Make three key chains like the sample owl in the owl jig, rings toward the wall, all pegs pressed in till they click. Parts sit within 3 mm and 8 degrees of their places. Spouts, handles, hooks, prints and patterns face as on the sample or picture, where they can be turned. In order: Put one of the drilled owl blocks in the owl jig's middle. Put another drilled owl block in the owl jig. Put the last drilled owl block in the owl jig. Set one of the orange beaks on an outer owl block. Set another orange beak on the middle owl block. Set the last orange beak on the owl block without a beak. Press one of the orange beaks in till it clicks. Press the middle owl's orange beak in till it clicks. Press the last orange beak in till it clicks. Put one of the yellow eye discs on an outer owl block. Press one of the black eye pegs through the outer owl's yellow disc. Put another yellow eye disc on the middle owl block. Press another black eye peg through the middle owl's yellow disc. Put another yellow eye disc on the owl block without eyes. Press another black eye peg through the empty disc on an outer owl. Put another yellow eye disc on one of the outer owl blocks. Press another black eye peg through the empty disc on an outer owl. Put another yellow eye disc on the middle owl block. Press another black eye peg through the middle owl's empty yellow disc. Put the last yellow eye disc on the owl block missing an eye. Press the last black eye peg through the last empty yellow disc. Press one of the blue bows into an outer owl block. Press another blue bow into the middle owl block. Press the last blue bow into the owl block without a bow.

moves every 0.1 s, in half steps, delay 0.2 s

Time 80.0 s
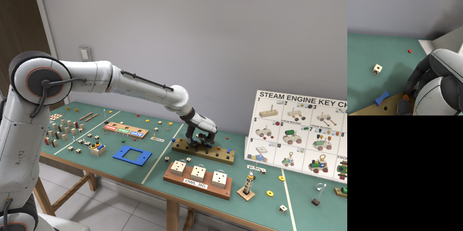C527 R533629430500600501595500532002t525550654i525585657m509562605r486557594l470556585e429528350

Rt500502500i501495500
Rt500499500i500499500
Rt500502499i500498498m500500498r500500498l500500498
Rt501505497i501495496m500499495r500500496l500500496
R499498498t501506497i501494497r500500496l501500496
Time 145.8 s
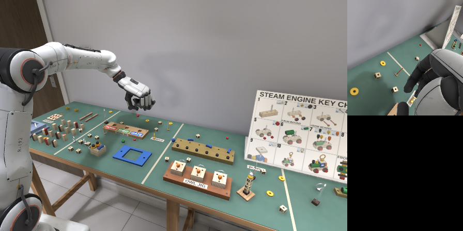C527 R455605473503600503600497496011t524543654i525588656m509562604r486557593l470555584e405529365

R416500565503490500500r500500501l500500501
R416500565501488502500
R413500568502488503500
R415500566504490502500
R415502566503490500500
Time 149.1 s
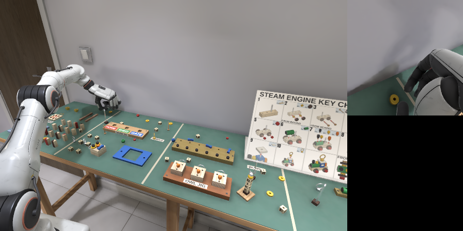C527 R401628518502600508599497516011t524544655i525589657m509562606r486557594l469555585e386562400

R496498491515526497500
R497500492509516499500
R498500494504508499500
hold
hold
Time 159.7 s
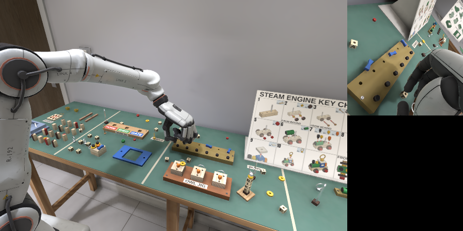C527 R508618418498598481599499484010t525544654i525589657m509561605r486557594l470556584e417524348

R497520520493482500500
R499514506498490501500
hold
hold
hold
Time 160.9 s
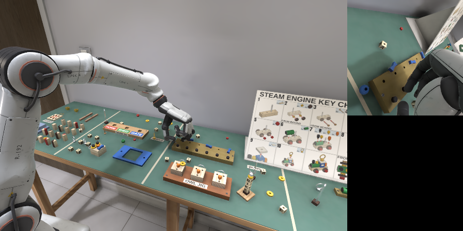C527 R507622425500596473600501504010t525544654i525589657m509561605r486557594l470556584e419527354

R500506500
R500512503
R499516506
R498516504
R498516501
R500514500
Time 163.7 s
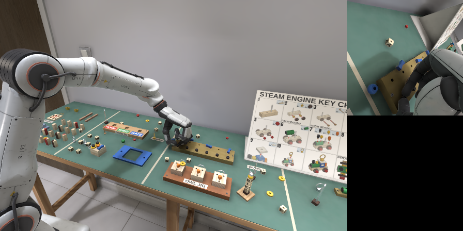C527 R507628426500596473600501504000t525551655i527578658m509562597r486557587l470557578e420528357

R499480498m500500496r500501496l500501497
R499478498m500501496r500501497l500501497
R499474498500502500500r499501497
R499466498500506500500
R501454487500514500500m500501498r499502498
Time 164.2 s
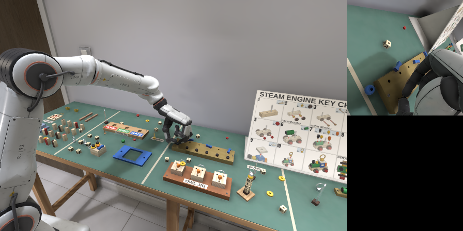C527 R507625426500596473600501504000t525551656i526578658m509562592r486559582l469559574e420527356

R505444469500522500500t501509496i502492496
R508450443500530500500m500501499r500502499
R510466414498536501500t501510495i502491495
R510486397498538501500t501511495i501490495
R512496393498540501500t501512494i501489494
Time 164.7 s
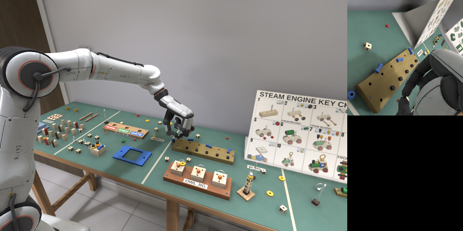C527 R508613420496596474599501488000t525551656i526578658m509564589r485561579l469559572e419526353

R510500404497536500500t501514493i502488493
R508504415497530500500t502515493i503486492
R505510435497524500500
R505518459497516500500
R502518479496510501500
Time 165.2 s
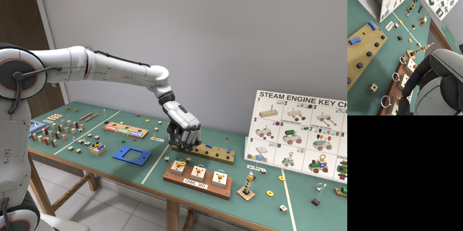C527 R510612393487597477589501455000t524551656i526578658m509564589r486561579l469559572e418524345

R499510491t502513494i502488493
Rt501509496i501491495l500501499
R499498498500500500500t501508496i501493496
hold
hold
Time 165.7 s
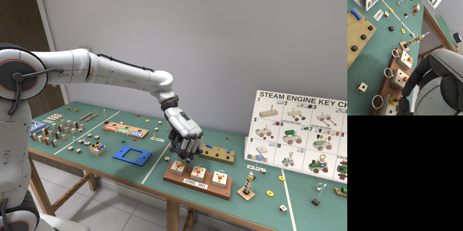C527 R511615389485596477586501449000t524551656i526578658m509564589r486561579l468560572e419524345

R503502498504500502500
R505504496508500504500
R502506496
R499504496
R499504498
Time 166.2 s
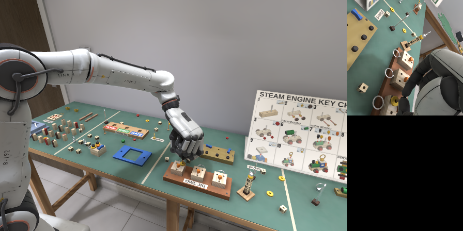C527 R511616389483597480586504449000t524551656i526578658m509564589r486561579l468560572e419524345

R499504498
hold
R499502498
hold
hold
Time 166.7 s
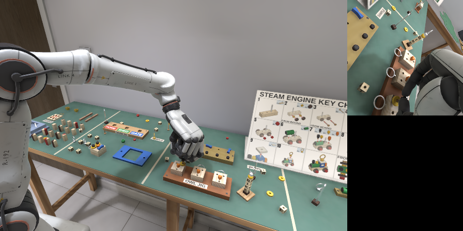C527 R511617389483597480586504449000t524551656i526578658m509564589r486561579l468560572e420524345

hold
R497500500t502511495i502490494m500500501r500500501l501499501
R496500498t502513494i502487493
hold
R499502498t502514493r500500499
R499504498m500500499
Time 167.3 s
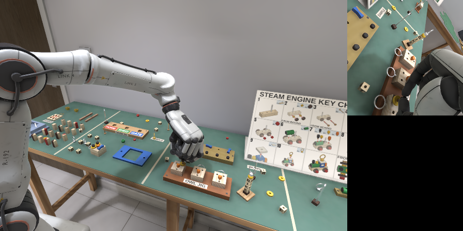C527 R511618389483597480586504449000t525551656i526578658m509564590r486561580l469559573e419524345

hold
Rt502515493i503486492
Rt502517491i503484490
Rt503520490i504482489
Rt503522488i504479487
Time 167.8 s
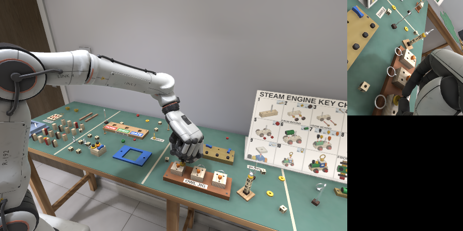C527 R511618389483597480586504449000t525551656i526578658m509564589r486561579l469559572e419524345

Rt504524486i505477485
Rt504526485i506475483
hold
R499504498
R499506498
R499508498
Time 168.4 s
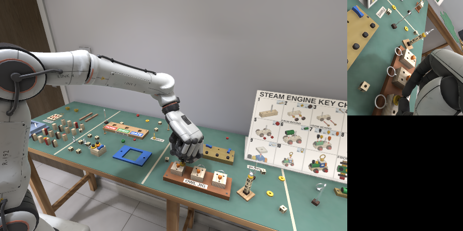C527 R511618389483597480586504449000t525551656i526578658m509564589r486561579l469559572e419524345

R499506498t504525486i505477485l500500499
R499506498i505476484
R499506498t504526485
Ri505475483l501500500
hold
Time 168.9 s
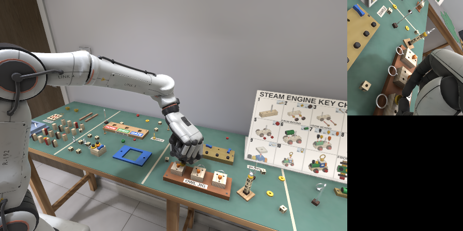C527 R511620389483597480586504449000t525551656i526578658m509564589r486561579l468559572e420524345

hold
R499508498
R498512497
R496514498
R496516498
R496516498
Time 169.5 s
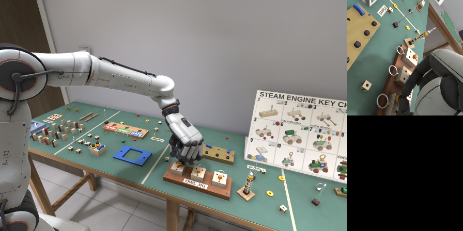C527 R511621389483597480586504449000t525551656i527578658m509564589r486561579l469559572e420524345

R496518495
hold
R496518495
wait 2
R499508498t501514494i502487493
R500498500t500501500i500499500
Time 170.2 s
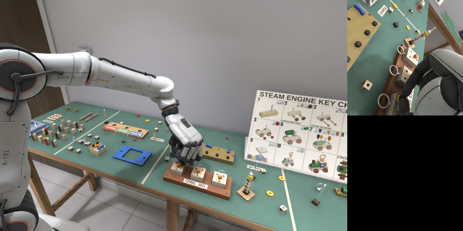C527 R511621389484597481586504449000t525551655i527578657m509564589r486561579l469559572e420524345

R500496500t500499500i500501500
Rt500498500i500502500
Rt500497500i500503500
Rt500495500i499507500m500499504r500499502l500499502
Rt500492499i499510499m500498509r500495505l501497507
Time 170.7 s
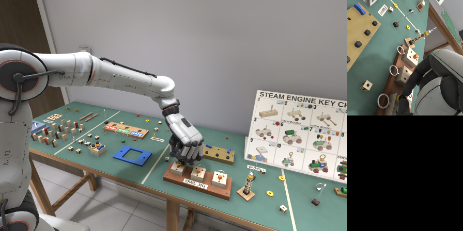C527 R511621389483597480586504449001t524549656i526580658m509564589r486561579l469559572e420524345

R500496500t500495499i499508499m500497511r500497509l501498505
R500484500t500498499m500499510r500499505l502497505
R497472502502498499500t500501500m500500507r500500503l501499506
R487470519502494499500t500501500r500500503
R476476542503488498500m500501503l500501504
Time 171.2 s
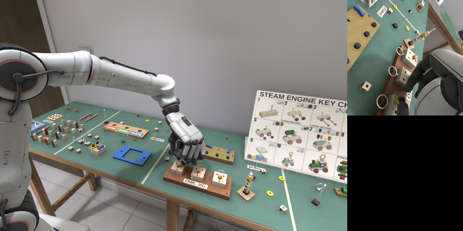C527 R511619389483597480586504449011t524543655i525590657m509561602r486557587l470555579e420524345

R466486566503486498500r500500503l500500502
R459494584505484496500r500500503
R455498592506482498500r500500503l501500501
R455498592506480498500r500500503
R455498592508480497500
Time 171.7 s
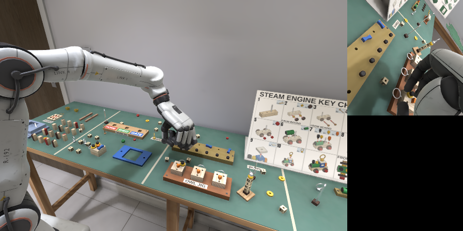C527 R502614408489598482592503462011t524544655i525590657m509562605r486557592l470555584e416524347

R455500594508482497500
R453500593509482499500
R455500592509482499500
R455498592509482499500
R455500592509480499500
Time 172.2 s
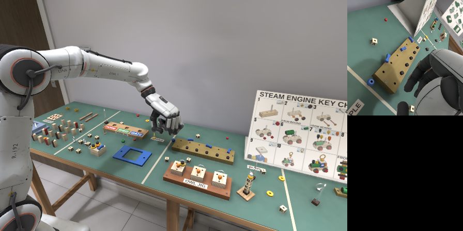C527 R490614433495599485598502479011t524544655i525590657m509562605r486557594l470556585e414526355

R455500592509480499500
R455498592510482500500
R457500590508482501500
R455500592508480501500
R457502590510480500500
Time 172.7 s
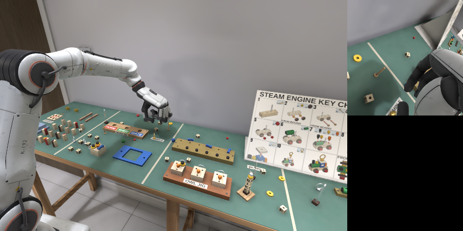C527 R480614456498599490600502494011t524544655i525590657m509562605r486557594l470556585e413529363

R456504593510482500500
R458516589509482499500
R462528581509482499500
R473540559508484501500
R482548537508486501500
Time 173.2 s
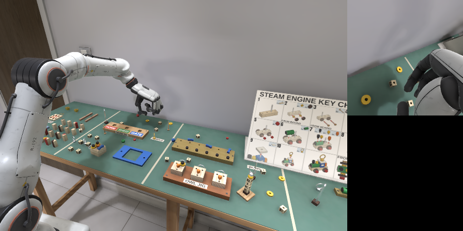C527 R468617481500600495599501512011t524544655i525590657m509562605r486557594l470556585e411536375

R491544521507490500500
R495532511506494501500
R500516503
R502506499
hold
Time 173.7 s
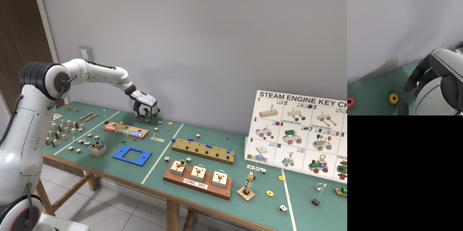C527 R464628490500600499598501521011t524544655i525590657m509562605r486557594l470556585e411539380

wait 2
R499504506
R498510511
R498516511
R499516508
R498514504
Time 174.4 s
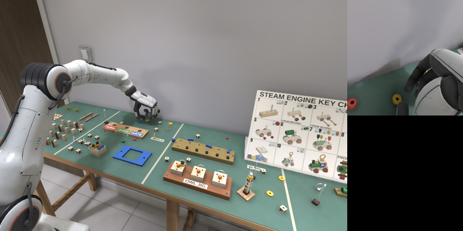C527 R464630492499600500598501521011t524544655i525590657m509562605r486557594l470556585e411541382

R498514501
R500510500
R499506498
R499502498
hold
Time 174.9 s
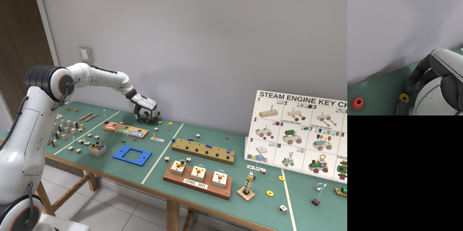C527 R464634493499600500598501521011t524544655i525590657m509562605r486557594l470556585e411542383

hold
Rt500505500i500496501
hold
Ri500495500
Rt500503500i500495500
Rt500498500i500499500
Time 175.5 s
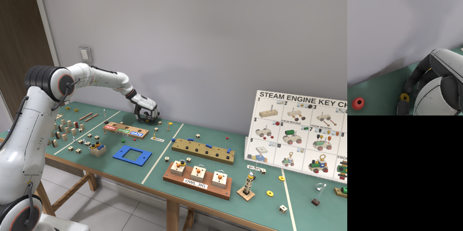C527 R464634493500600500598500521006t524547655i525587657m509562605r486557594l470556585e411542383

Rt500500499i500498499m500500498r500500498l500500499
Rt500502498m500499495r500500496l500500496
Rt501504498i501497499r500500496l501500496
Rm500500495r500500496l501501496
Rm500500495r500500496l501501496
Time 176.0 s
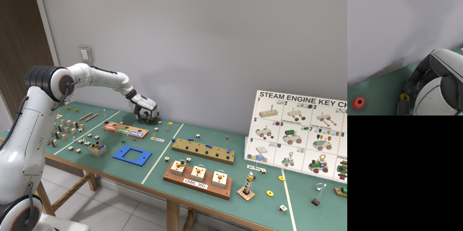C527 R463634493500600500598500521004t524548654i525585656m509562602r486557591l470556582e411542383

Rr500500496
Ri500497499m500500496r499501496l500501497
Rm500501497
R500496497
R500486497m500501499r500502498l500501499
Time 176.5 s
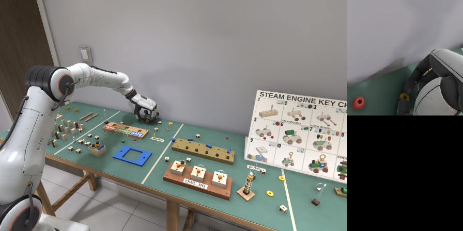C527 R463634493499600500598501521004t525548654i526585656m509562595r486557585l470557577e411542383

R500472497500502500500
R500458497500506500500
R506446488500510500500t500504499i500496499m500501497r499502498l500500498
R516438471500514500500
R530444449500518500500m500501497r500501497l500501498
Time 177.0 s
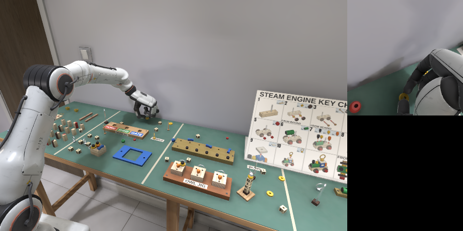C527 R464626492499600500599501517004t525548654i525584656m509563593r486559582l469558575e411541382

R543460427500520500500
R551480414498522501500
R554490407498522501500
R555496406497522500500
R555498406499524498500
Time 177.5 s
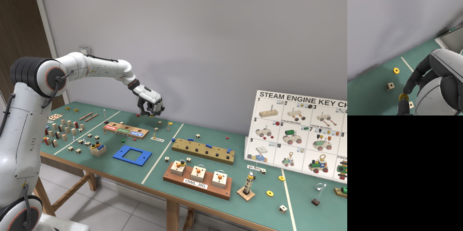C527 R475617474499600501600501499005t524548654i525584656m509564590r486560580l469559573e413533371

R554498407499524498500
R554498407497522500500
R554498407497522500500
R554500407497522500500
R552500408497522500500
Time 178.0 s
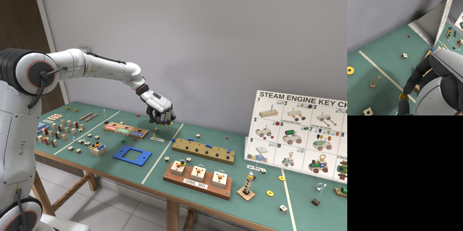C527 R488617451499600501598501480005t524548654i525584656m509564590r486560580l469559573e414528361

R554498407497522500500
R555498406497522500500
R554498407499522498500
R551500407499524498500
R554498407497524500500
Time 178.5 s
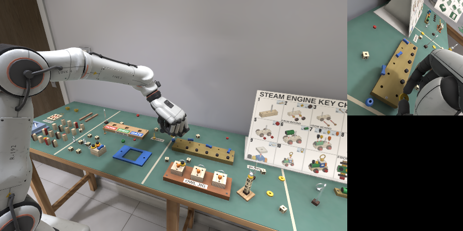C527 R503617427499600501592502460005t524548654i525584656m509564590r486560580l469559573e416525351

R554500407497522500500
R552500408497522500500
R552500408499522498500
R553500410498522497500
R546502417496520498500
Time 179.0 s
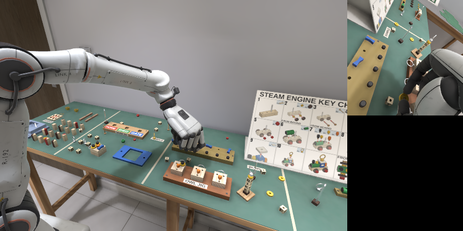C527 R518617399499600501580502440005t524548654i525584656m509564590r486560580l469559573e418523344

R540504429497518500500
R530510446499514498500
R520516466499510498500
R509516481
hold
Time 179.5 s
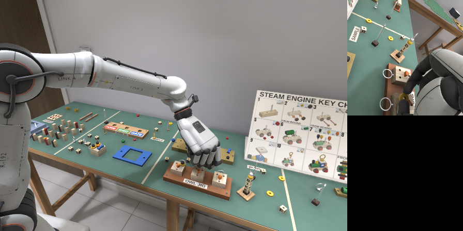C527 R528618383499600501571501430005t524548654i525584656m509564590r486560580l469559573e422524342

hold
hold
hold
hold
R498500501
hold
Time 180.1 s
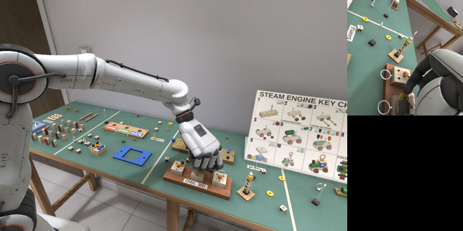C527 R529620382500600501570501429005t524548654i525584656m509564590r486560580l469559573e423524342

R498498501
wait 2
R499504498
R499508498
R500510500
R500510500
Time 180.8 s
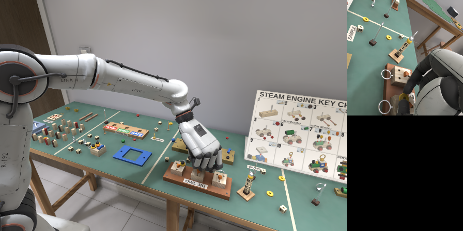C527 R529620382500600501570501429005t524548654i525584656m509564590r486560580l469559573e423524343

R497508500
R497506500
hold
hold
R499500498m500500499r500501499
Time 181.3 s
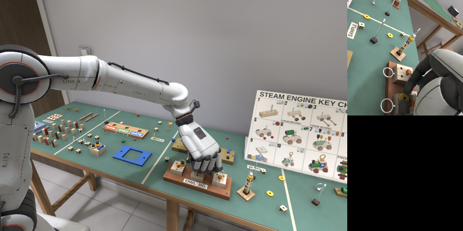C527 R529623382500600501570501429005t524548654i525584656m509564590r486560580l469559573e423525343

Rt500501500i500499500r500500499
R499498498t500499500i500501500m500500501r500499500
Rt500498500i500502500m500500501
Rt500497500i500502500
Ri499504500m500499503r500499502l500499502
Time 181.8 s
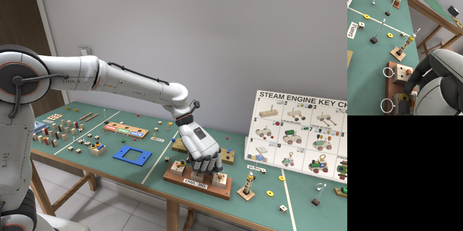C527 R529623382500600501570501429006t524547654i525585657m509564590r486560580l469559573e423525343

R499488498m500499508r500499505l501497504
R498478501500496500500i500502500m500498510r500499505l501497508
R502474506498486501500m499499510r500498509l501499505
R504478516495476504500m499498505l500500504
R511484532492466506500m500500503r500499506l501500502
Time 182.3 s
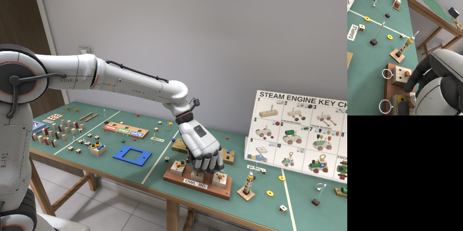C527 R529620383499600500573501432009t524545654i525589657m509562601r486558587l469556580e422524342

R516490546490458507500m500500503l500500502
R520496555489452505500r499500502l500500502
R520498559489446505500l500500502
R518498563488444504500r500500501
R518500563488444501500m500501500l501499501
